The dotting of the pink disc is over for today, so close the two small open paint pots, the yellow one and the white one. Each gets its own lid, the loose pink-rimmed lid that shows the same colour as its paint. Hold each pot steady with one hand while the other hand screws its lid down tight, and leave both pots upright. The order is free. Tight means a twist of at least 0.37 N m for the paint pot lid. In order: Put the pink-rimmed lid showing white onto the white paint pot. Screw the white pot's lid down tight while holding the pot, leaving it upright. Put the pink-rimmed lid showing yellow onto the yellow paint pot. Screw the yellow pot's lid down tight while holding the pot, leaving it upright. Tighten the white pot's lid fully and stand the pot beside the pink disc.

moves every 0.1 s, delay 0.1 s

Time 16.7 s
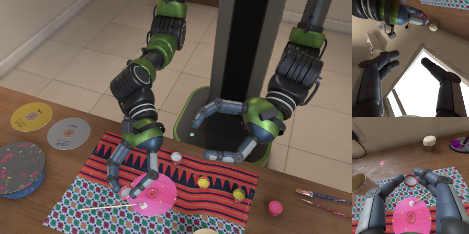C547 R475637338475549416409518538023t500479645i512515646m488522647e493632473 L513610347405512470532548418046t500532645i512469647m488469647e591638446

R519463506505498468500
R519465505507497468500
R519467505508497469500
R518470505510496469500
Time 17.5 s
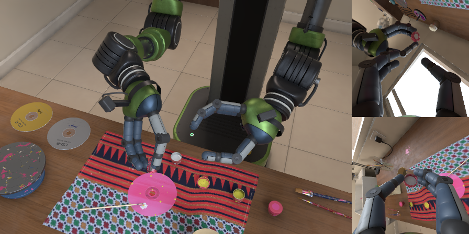C547 R488618341518566427436564542023t500479645i512515646m488522647e488625465 L512610346405512470532548418046t500532645i512469647m488469647e591638446

R516483504516494472500
R515484504518494473500
R515487504519494474500
R514489503518494477500
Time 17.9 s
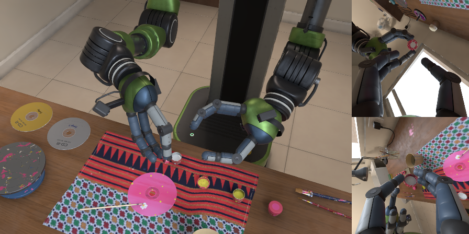C547 R493613342543568440454573550023t500479645i512515646m488522647e485619460 L512610346405512469532548418046t500532645i512469647m488469647e591638446

R513491502516495480500
R509494502513496485500
R506496502
R503497502505499495500
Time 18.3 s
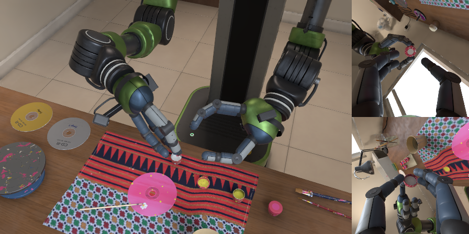C547 R497611342560566455466572561023t500479645i512515646m488522647e484615456 L512610346405512469532548418046t500532645i512469647m488469647e591638446

R502498502502500498500
hold
hold
hold
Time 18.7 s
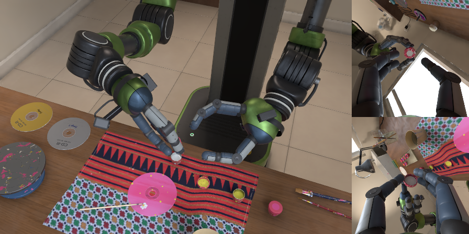C547 R498610343562566457468571562023t500479645i512515646m488522647e483614456 L512610346405512470532548418046t500532645i512469647m488469647e591638446

L496500499501501499500
L491501496501502499500
L484501493501503499500
L479501491501503499500
L479501492
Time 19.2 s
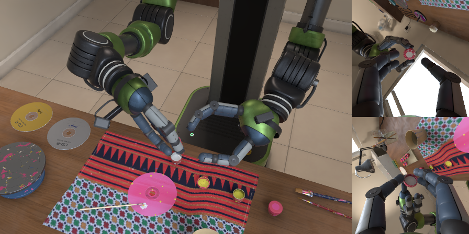C547 R498610343561566457468571562023t500479645i512515646m488522647e483614456 L509610345405513472531548418046t500532645i512469647m488469647e589636443

R500499501 L481502494500502499500
L487501497
L492500499
hold
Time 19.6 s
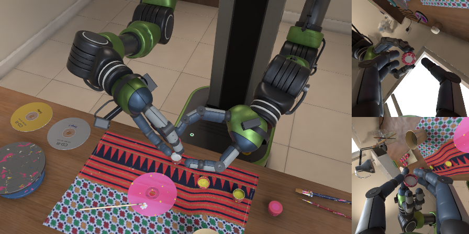C547 R498610343562566457468571562023t500479645i512515646m488522647e483614456 L504611343405514474530548418046t500532645i512469647m488469647e587635441

L498499500
hold
hold
hold
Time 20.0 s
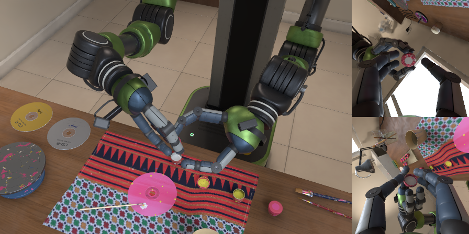C547 R498610343562566457468571562023t500479645i512515646m488522647e483614456 L503611343405514474530548417046t500532645i512469647m488469647e586634441

Lt500496500i500504500m500504500
Li500505500m500505500
Lt500495500i500505500m500505500
Lt500495500i500505500m500505500
Lt500496500i500505500m500505500
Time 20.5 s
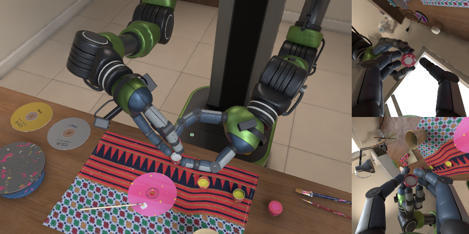C547 R498610343562566457468571562023t500479645i512515646m488522647e483614456 L503611343405514474530548417035t500527645i512474647m488474647e586634441

Lt500496500i500505500m500505500
Lt500496500i500501500m500505500
Lt500496500m500505500
Lt500496501m500500499
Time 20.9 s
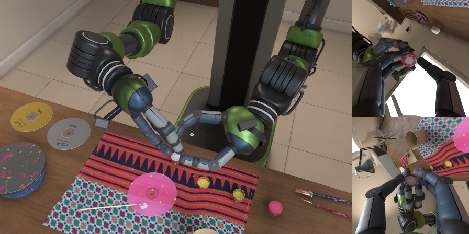C547 R498610342561566457468571562023t500479646i512515646m488522647e483614456 L503611343405514474530548417028t500522645i512476647m488478647e586634441

Lt500500501i500502499m500502499
Lt500497499i500505499m500505499
Lt500494497i500507498m500508498
Lt500496498i500504499m500505499
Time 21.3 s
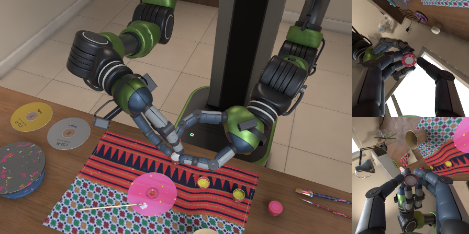C547 R498610342561566457468571562023t500479646i512515646m488522647e483614456 L503611343405514474530548417026t500521645i512477647m488479647e586634441

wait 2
Rt500502499m500496499 Lt500497499
Rt500501500m500499500
Rt500498500i500502500m500502500
Rt500497500i500503500m500503500
Rt500496500i500505500m500504500
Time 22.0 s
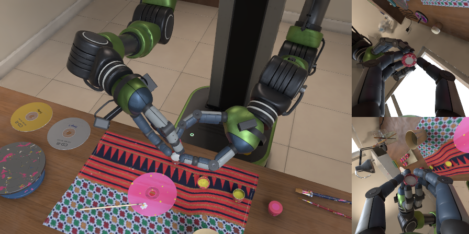C547 R498610342562566457468571562025t500477646i512516646m488524648e483614456 L503611343405514474530548417026t500521645i512477646m488479647e586634441

Rt500493500i500511501m500507500
Ri500511501m500505499
Rm500503499
Rm500500499
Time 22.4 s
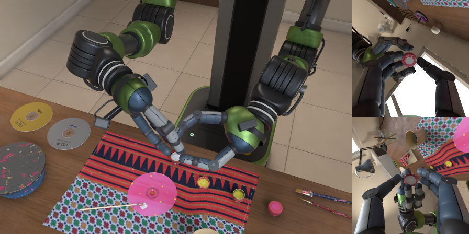C547 R498610343562566457468571562040t500471646i512526646m488529647e483614456 L503611343405514474530548417026t500521645i512478646m488479647e586634441

Ri500502500
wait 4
R499498502 L502499502
R497496503 L505498503
R494493507498500501500 L509498505499500499500
R492490511495499504500 L513497508498501496500
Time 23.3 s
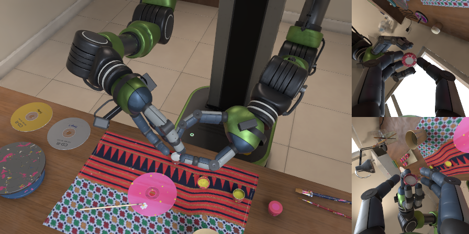C547 R497610343561566457468571562042t500470646i512529647m488529647e483614456 L504611343405514474530548417026t500521645i512478646m488479647e587635441

R492491516489498509500 L512498512495502490500
R494493520482497514500 L507499518491504482500
R496496523476496519500 L500502522489506474500
R498499525473496522500 L495506526487508469500
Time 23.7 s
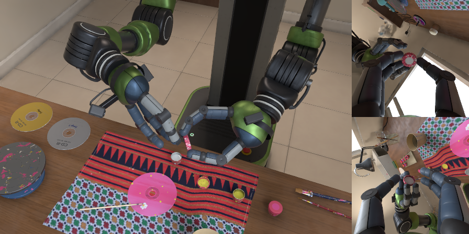C547 R495607347556566450460575553042t500470646i512529647m488529647e483619460 L507611347406523475533540414026t500521645i512478646m488479647e587635442

R498500527471496523500 L492509527488509466500
R498501527470496524500 L491513528489509465500
R499501528470496524500 L491517528491510464500
R499502529470496525500 L491521528493510463500
